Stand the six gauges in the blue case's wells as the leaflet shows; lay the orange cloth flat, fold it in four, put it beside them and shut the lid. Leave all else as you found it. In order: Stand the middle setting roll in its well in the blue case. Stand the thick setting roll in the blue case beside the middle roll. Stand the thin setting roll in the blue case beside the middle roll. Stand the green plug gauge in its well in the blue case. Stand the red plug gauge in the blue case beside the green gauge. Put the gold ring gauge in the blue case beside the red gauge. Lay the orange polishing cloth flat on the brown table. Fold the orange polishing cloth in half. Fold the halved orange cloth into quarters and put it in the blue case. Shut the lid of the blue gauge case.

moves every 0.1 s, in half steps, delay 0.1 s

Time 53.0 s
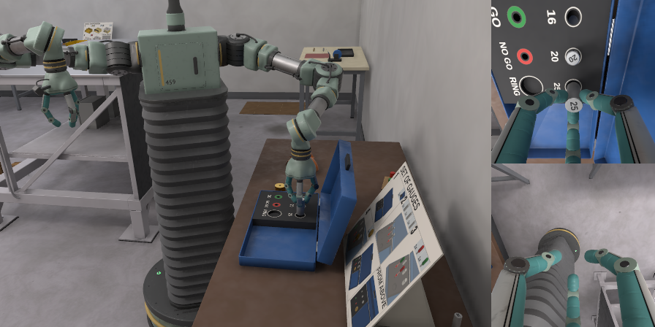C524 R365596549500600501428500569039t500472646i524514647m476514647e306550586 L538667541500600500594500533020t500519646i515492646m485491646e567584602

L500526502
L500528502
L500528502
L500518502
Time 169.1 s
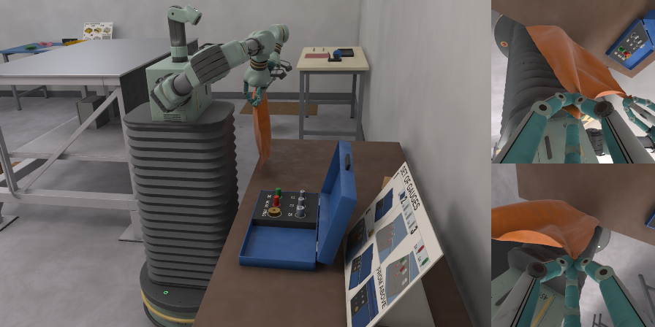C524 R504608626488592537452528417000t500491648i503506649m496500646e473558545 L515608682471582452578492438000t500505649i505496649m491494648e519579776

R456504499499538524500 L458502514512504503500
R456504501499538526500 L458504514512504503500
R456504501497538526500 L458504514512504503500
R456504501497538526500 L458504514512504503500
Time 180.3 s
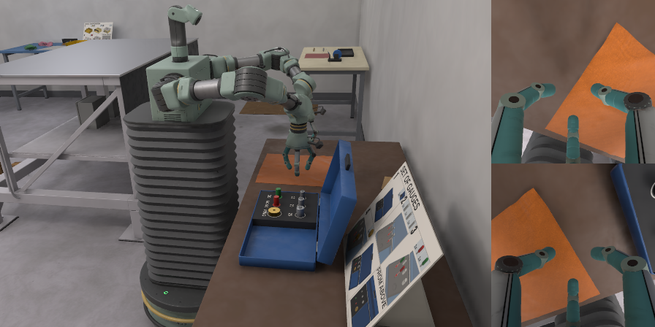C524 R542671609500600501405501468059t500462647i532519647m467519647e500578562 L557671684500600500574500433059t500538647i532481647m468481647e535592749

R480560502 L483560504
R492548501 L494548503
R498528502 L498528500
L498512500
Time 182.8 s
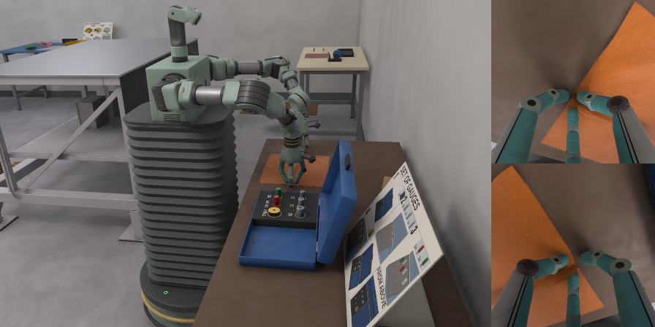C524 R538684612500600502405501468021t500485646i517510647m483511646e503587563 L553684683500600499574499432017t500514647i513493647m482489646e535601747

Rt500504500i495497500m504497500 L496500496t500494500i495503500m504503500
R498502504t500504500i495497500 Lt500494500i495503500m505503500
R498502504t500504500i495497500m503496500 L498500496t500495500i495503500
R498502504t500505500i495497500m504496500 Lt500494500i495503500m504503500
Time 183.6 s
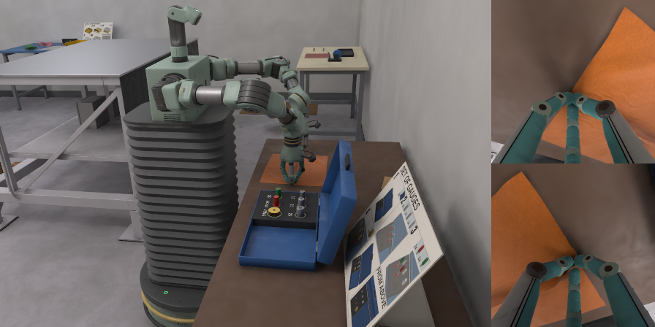C524 R539684613500600502405501468006t500491647i508505648m488509648e503587564 L553684682500600499574499433002t500506649i506496649m488493648e536601747

R498492502i493496499 L496492500t500488494i485509491m513508493
R500478502i496498498m502497499 L496478498t500482490i478513485m520512487
R500458504t500507497i490495494m510494495 L498458496t500479487i473516480m525515483
R498444504t500513493i485491488m517490490 L496444496t500479487
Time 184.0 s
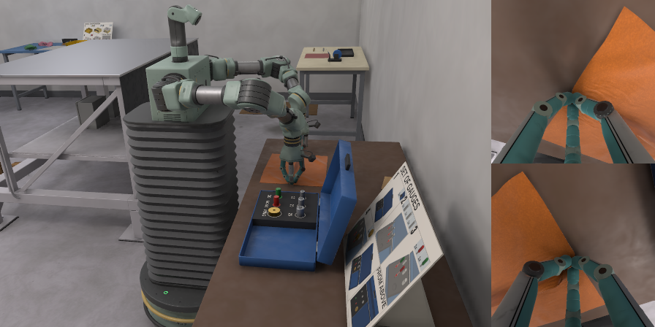C524 R539682613500600502405501468002t500489647i504502647m490506647e503585564 L553682681500600499574499432000t500504649i505496649m489493648e536599746

R496444504t500517491i480488484m521488486 L496444498
R498456504t500516491 L494456497
R498474504 L498472498
R500486502
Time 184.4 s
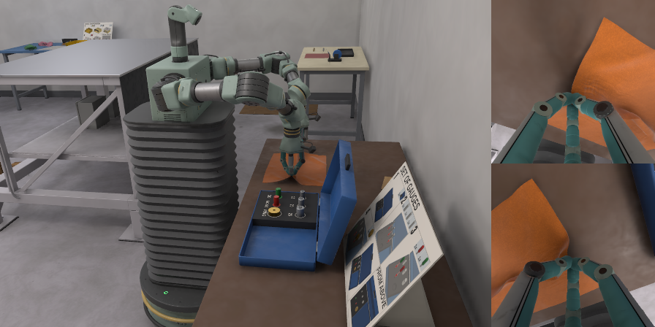C524 R538675614500600502405501468000t500491646i502502646m492505646e502580564 L552674681500600499574499433000t500504648i505496649m489493648e536595747

Rm519489487
hold
hold
R484482502e498486502 L483482504
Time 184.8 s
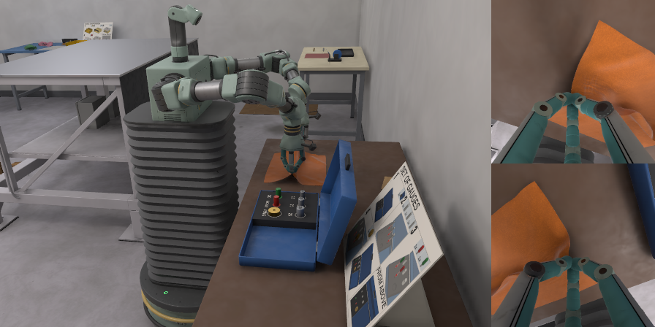C524 R539673614500600502405501468000t500491646i502502646m492505646e502579564 L553673681500600499574499433000t500504648i505496649m489493648e536594747

R470464503 L467464509
R447438504498500500500 L444436516500498500500
R429420507498500502500 L425420520502496502500
R408414510499498506500 L407414522501496506500
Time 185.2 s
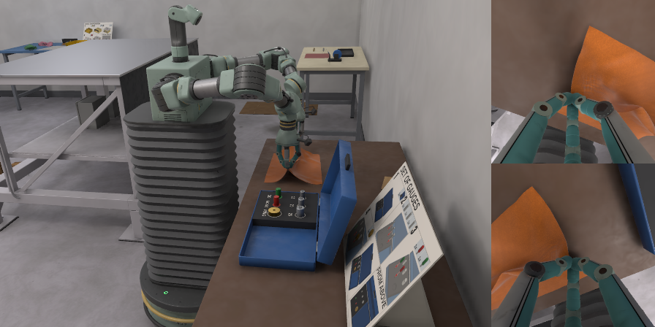C524 R533667615500600501405501468000t500491646i502502646m492505646e500575563 L547666682500600499574499433000t500504648i505496649m489493648e535591749

R396422513501498512500 L393422525505496513500
R381444518502498522500 L383444526506498523500e488468519
R375466521505500531500 L374466527507498531500m524515483e493490513
R369484522506500539500 L370484526508498537500
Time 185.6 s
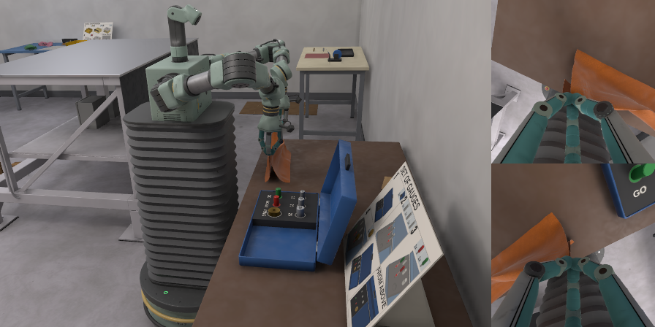C524 R512654618490599502406491467000t500491646i502502646m492505646e492565558 L525653687489599501575509435000t500504648i505496649m489493648e532583755

R369496524508500541500e501516492 L366496526508500541500
R371510524508500541500 L369510524508500541500
R379528523508500537500 L379528521508500537500
R416564515505500525500 L418564515505500525500
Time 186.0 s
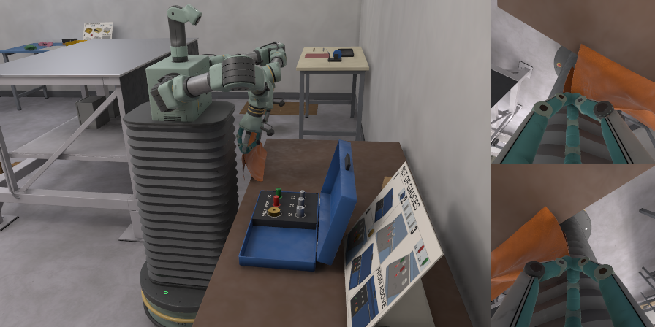C524 R492654621469595506410473466000t500491646i502502646m492505646e492567557 L505654691469595505572527436000t500504648i505496649m489493648e532587756

R463596506501500508500 L465596506501500508500
R525604495497500490500 L525604495497500490500
R570588487495500473500 L570588487495500473500
R605558481494500463500e514508516 L603558481492500463500
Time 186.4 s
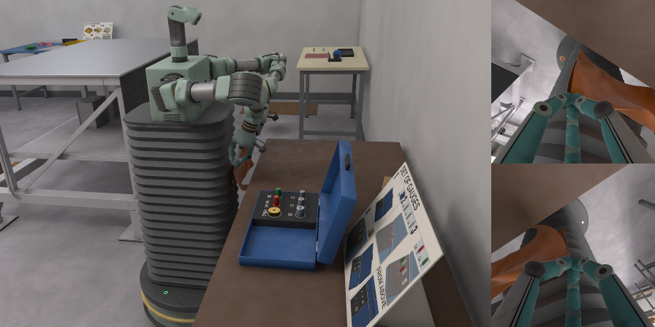C524 R487670622466594506411470466000t500491646i502502646m492505646e497579558 L500669692465594506571530436000t500504648i505496649m489493648e533599756

R617536478493500457500 L617536478493500457500
R623520477493500457500 L623520477493500457500
R621514479492500459500 L621514477492500461500
R615512478494500465500 L615512478494500465500
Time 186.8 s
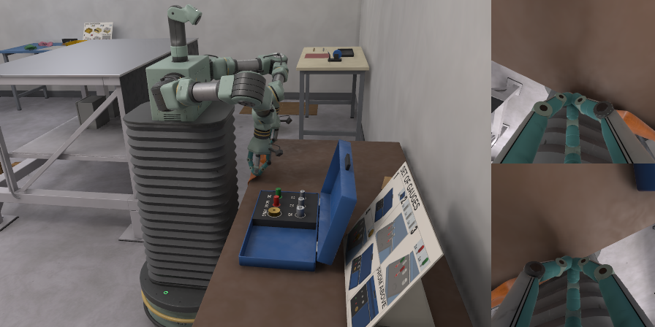C524 R508677618489599502406490467000t500491646i502502646m492505646e499580560 L521677688489599502575510435000t500504648i505496649m489493648e533599754

R609512479495500471500 L609512479495500471500e508490485
R603510481494500477500 L603510481497500476500
R599510480496500479500e511526509 L600508483496500479500
R596506482496500481500e511528507 L596506482496500481500
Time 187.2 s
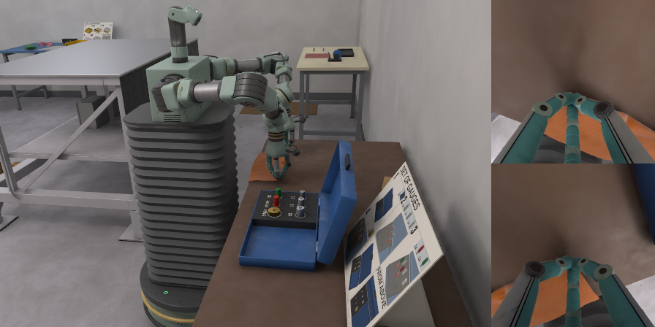C524 R528680614505600499406504467000t500491646i502502646m492505646e501581562 L541679684505600499576496435000t500504648i505496649m489493648e534597751

R592508482498500482500e511528507 L592508484496500483500
R580508484498500486500 L580508484498500486500
R564504487497500488500 L564504487497500488500
R537502494 L537502492
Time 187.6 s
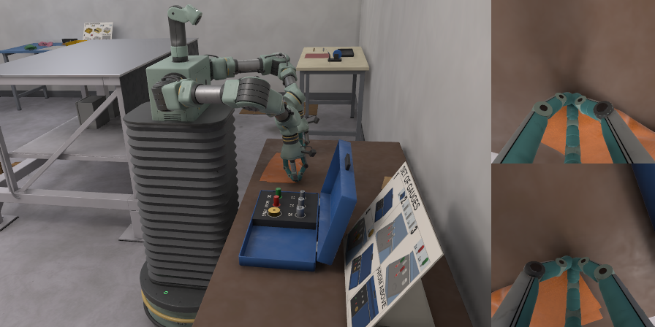C524 R546681611515599497407513467000t500491646i502502646m492505646e503585564 L559681681515599497575487435000t500504648i505496649m489493648e536598747

hold
L502498500
R498496500500500498500 L498496500500500498500
hold
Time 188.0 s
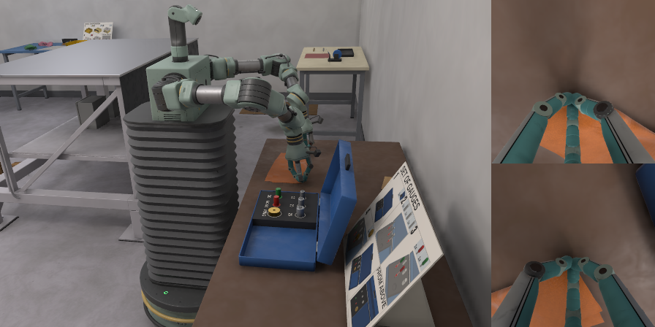C524 R548682611517599497407515467000t500491646i502502646m492505646e503586564 L561681681517599497575485435000t500504648i505496649m489493648e536598747

hold
Ri482489485 Li474516480
Rt500509494i489493490m513492491 L498498502t500488491i482512486m517511488
Rt500498498i503501497m501499497 Lt500504497i498502494m505504495
Rt500491500i513507500m493504500 Lt500512498i510496497m496498498
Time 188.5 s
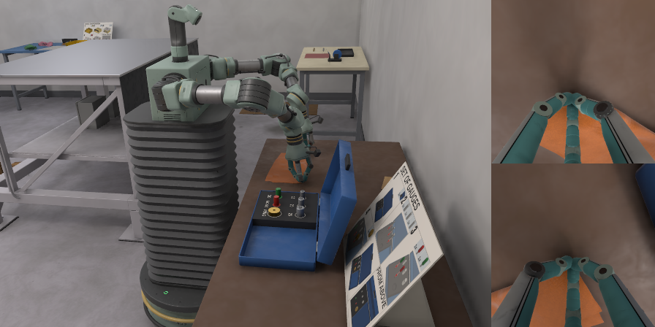C524 R548681611517598497407515467000t500491646i502502646m492505646e503586564 L561681680517598497575485435000t500504648i505496649m489493648e536598747

Rt500490501i513508501m491505501 Lt500514499i512493498m494496499
Lt500514500i512493500m493495500
Rt500497501 Lt500506501i506496501m496498501
Rm499501501 Lt500501500
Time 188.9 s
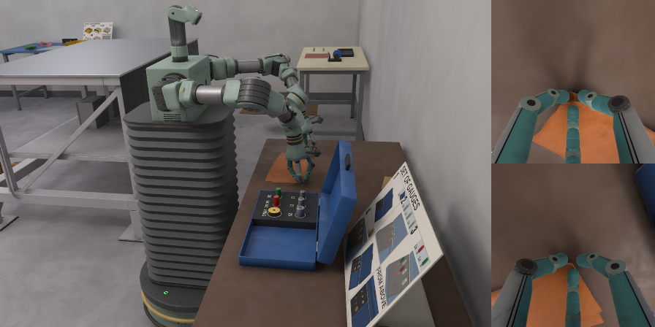C524 R548681611517598497407515467021t500481646i515509646m484509646e503586564 L561681681517598497575485435023t500520646i516491646m484490646e536598747

R498496498 L498496502t500498500i499500500
R498494486 L502494514
R495486471 L507486527
R494460465500498502500 L508460535
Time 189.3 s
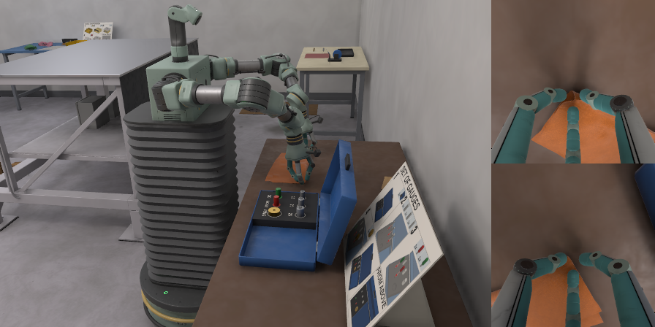C524 R548681610517598497407515467022t500481647i516509646m483510647e503585564 L561681681517598497575485435023t500519646i517490646m483490647e535598747

R491432473502500504500 L501434526500500504500
R475414505502500514500 L477414504502502514500
R458414536505506525500 L454416479505506527500
R444434558507516527500 L452432461505518529500
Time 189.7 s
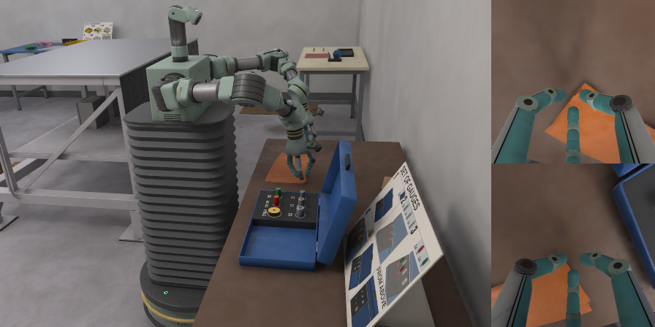C524 R546672606515599497406513467022t500481647i516509646m484510647e499579559 L562672686515599497575487435022t500519646i517490646m483490647e534592752

R441456562508530521500 L467456454503530524500
R444478558507538511500 L487478456500538516500
R448490551506544503500 L498490458497542508500
R449496547506544497500 L504494460496544504500
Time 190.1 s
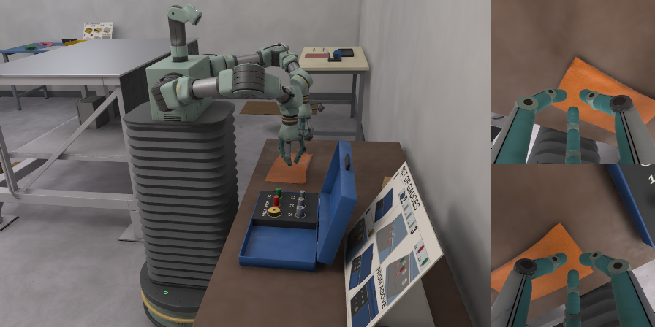C524 R537663616502600501402502481022t500481647i516510646m484510647e500574563 L555663679499600498565499424022t500519646i516490646m483490647e536587745

R449498545506546497500e505504507 L506496462496546504500
R451496545506546497500 L508498465496546504500
R453496543504546496500 L510498465496546504500
R453498543504546496500 L510498465496546502500
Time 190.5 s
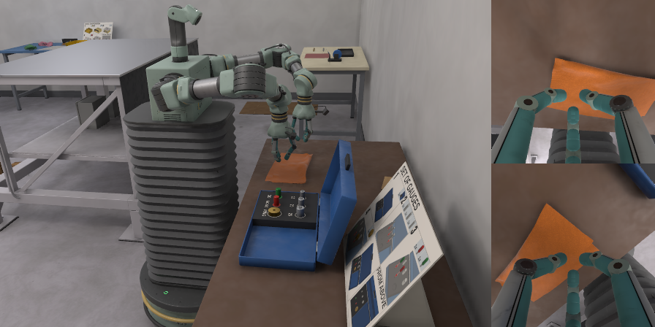C524 R527663625504600504401504512022t500481647i516510646m484510647e501575564 L556663671495600496540498408022t500519646i516490646m483490647e537586737

R453498543504546496500 L508498463496546502500
R453498543504544496500 L508498465494544501500
R455498542504542498500 L506498466496540504500
R464498532504534498500 L505498474496532504500
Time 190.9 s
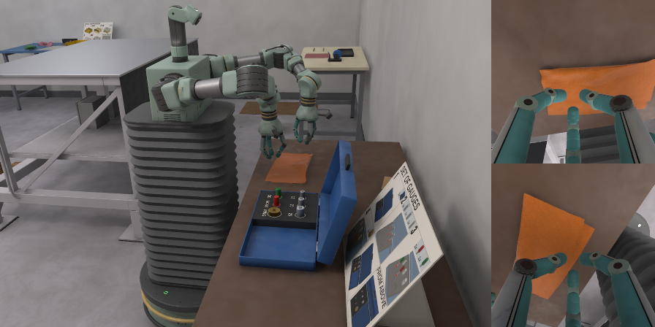C524 R520663631507600505406505535022t500481647i516510646m484510647e502576566 L558663665493600495516497401022t500519646i516490646m483490647e538587732

R473498525502526498500 L502498480498524502500
L501498490498514500500
R491498507
hold
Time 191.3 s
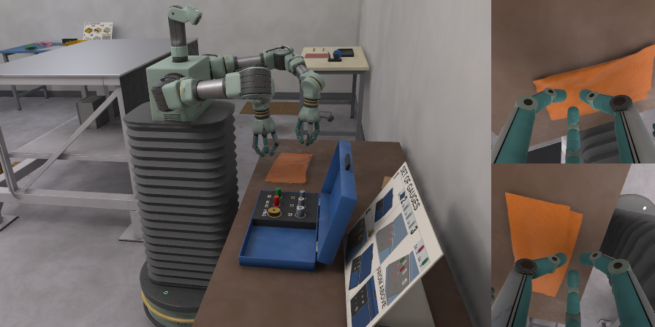C524 R516663636509599505414506551022t500481647i516510646m484510647e505578569 L559663661491599495500495400022t500519646i516490646m483490647e539587728

hold
hold
R499502506502506500500t500492500i508504501m493504500 L498502496500506500500t500509500i508496500m493496500
R503508512500514502500t500483500i515508501m485508500 L499506490500514498500t500517500i515492500m485491500
R508514523500526502500t500482500i516509501m484509500 L502514482500526498500t500518500i516491500m485491500
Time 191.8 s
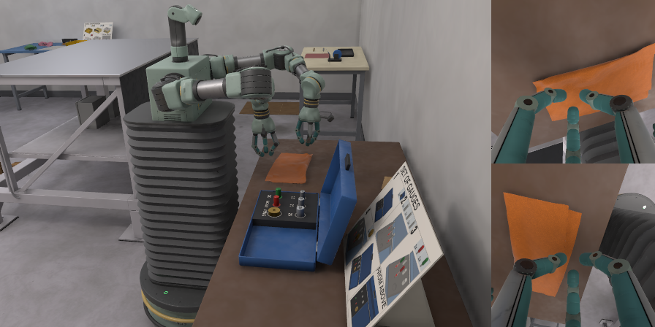C524 R515663637509599505414505551024t500480647i517510646m483510647e505578569 L559663661491599495498495400025t500520646i517490646m482490647e539587728

R511520529500534504500i511507500 L503518476500534496500i511494500
R514524536500540504500 L503522472500540496500t500505500
R514526538500542504500e526530543 L503524470500542496500
R514526540500544504500 L503524468500544496500
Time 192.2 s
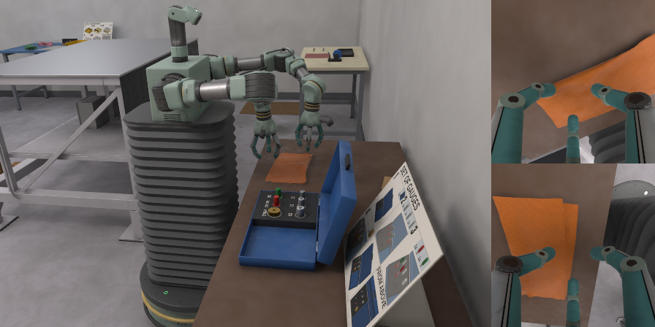C524 R517667641507600503425503566059t500462647i532519647m468519647e508583574 L560666657492600497480495402059t500538647i532481646m468482647e539589722

R514524540500544504500 L503524470500544496500
R514524540499544506500 L503524470500544496500
R514524540500544504500 L503524470500544496500
R514526538500544504500 L503524470501542494500
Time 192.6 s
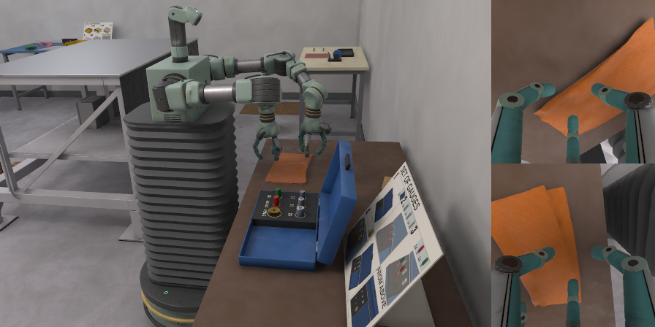C524 R520671648505600501445502583060t500462647i533519647m467519647e513588582 L561671652493600499455496411060t500538647i533481646m467481647e539591715

R512524536500540504500 L503522472501538494500
R509518529500532504500 L500518478500532496500
R508512521500524502500 L500512484500524498500
R503506512 L499506492
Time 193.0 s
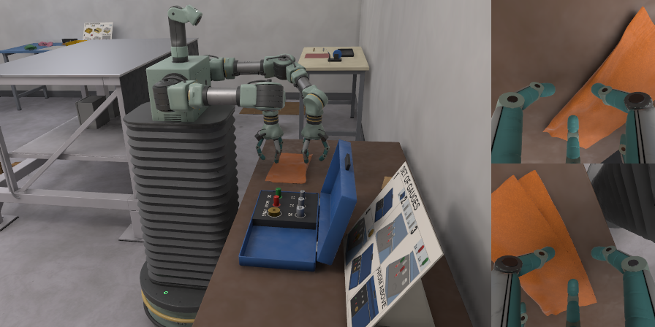C524 R523676654502600500467501594060t500462647i533519647m467519647e515594588 L562676647496600501435498424060t500538647i533481646m467481647e538594708

hold
hold
hold
R486512502500498500500 L490510501498500500500
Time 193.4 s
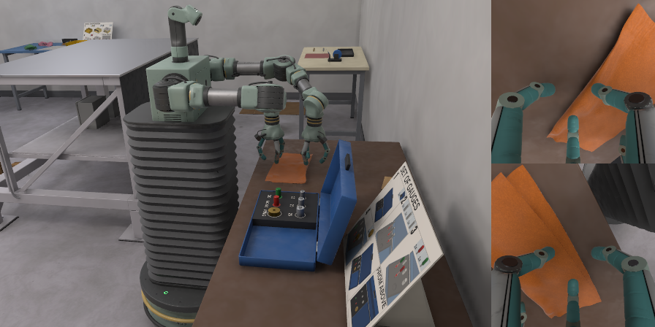C524 R523677655502600500472501596060t500462647i533519647m467519647e516595590 L562677646496600501431498428060t500538647i533481646m467481647e538594707

R475526505500496500500 L486524502
R475540505 L486538502498502500500
R483540504500496500500 L490538503
R494528501 L494528501
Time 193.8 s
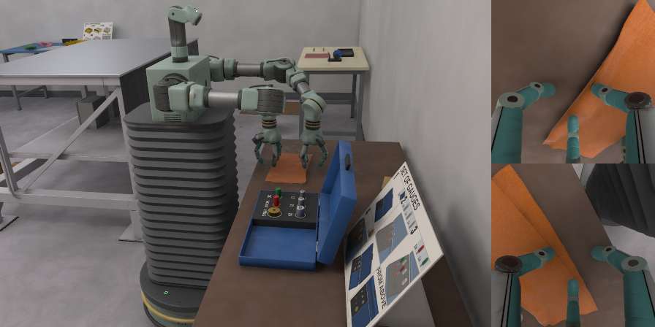C524 R520682656502600500471501596060t500462647i533519647m467519647e516598591 L560681646496600500430497428060t500538647i533481646m467481647e538597707

L498512500500500498500
hold
R498502500
hold
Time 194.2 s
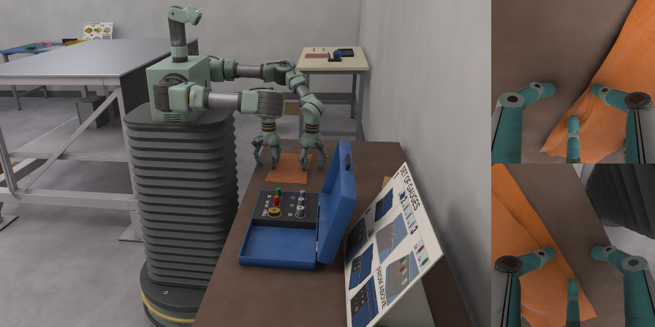C524 R520684656502600500470501595060t500462647i533519647m467519647e516601591 L560684646497600500430498428060t500538647i533481646m467481647e538599707

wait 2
R500502500t500505500i496497500m505498500 L496498502t500495500i496502500m505503500
L496500502
R502502498t500505500 L494500501t500495500i496502500
R502502498t500505500i495498500m505498500 L494500501t500495500i496502500m505502500
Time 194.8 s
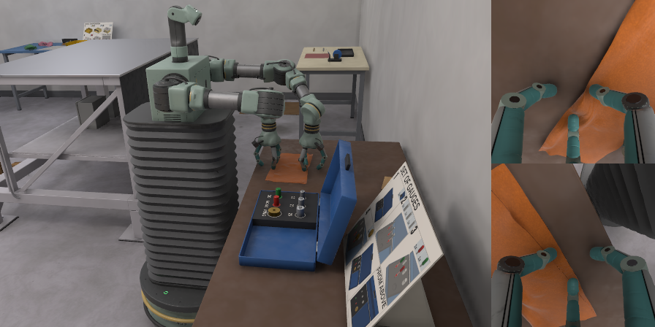C524 R520684656502600500470501595054t500466647i531517647m469517647e516601591 L560684646497600500430498428053t500534647i530483646m470483647e538599707

R502502498t500505500i495498500m505498500 Lt500495500i496502500m505502500
R502502498t500505500m504497500 L494500501t500495500i496502500m505502500
R502502498t500505500i496498500m504497500 Lt500495500i496502500m505503500
R502502498t500505500i496498500m504498500 L494500501t500495500i496502500m505503500
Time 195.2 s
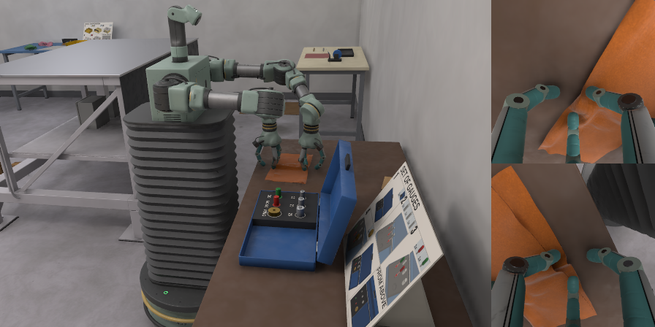C524 R521684656502600500470501595044t500471647i526515646m474515646e516601591 L559684646497600501430498428043t500529647i526485646m474485647e538599707

R502502498t500505500i496498500m504498500 L494500503t500495500i496502500m505503500
R502502498t500505500i496498500m504498500 Lt500495500i496502500m505503500
R502502498t500505500i496498500m504498500 L494500503t500495500i496502500m505503500
R502502498t500505500i496498500 Lt500495500i496503500m505503500
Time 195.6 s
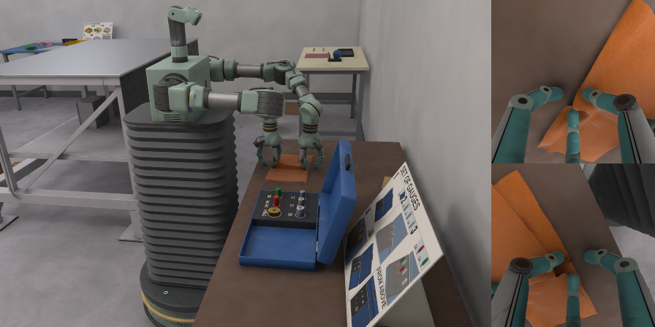C524 R522684656502600500470501595034t500477646i522513646m478513646e516601591 L559684647497600500430498428033t500523647i521487646m479487647e538599708

R502502498t500504500i496497500m503498500 L494500501t500495500i496503500m505503500
R502502498t500504500i496497500m503498500 Lt500495500i496503500m505503500
R502502498t500504500m503498500 L494500501t500495500i496502500m505503500
R502502498t500504500i496498500m503498500 L494500501t500495500i496502500m505503500
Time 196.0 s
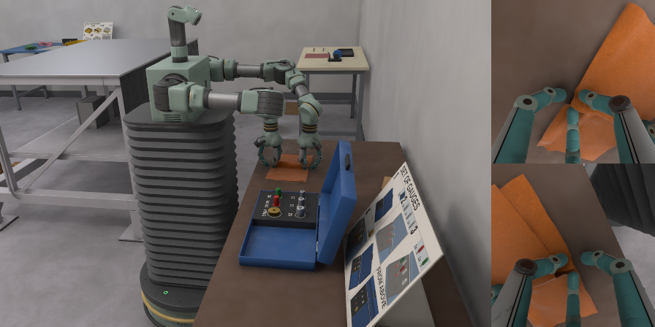C524 R522684656502600500470501595024t500483646i518510646m482511646e516601591 L558684647497600500430498428021t500517647i517490646m484490647e538599708

R502502498t500504501m503498501 L494500501t500494500i496502500m505503500
R502502498t500503501i496498501m503498501 L494500501t500494500i496502500m505504500
R502502498t500504501m503498501 L494500501t500494499i496502500m505504499
R502502498t500504500i496497500m504498500 Lt500493499i496503500m505504499
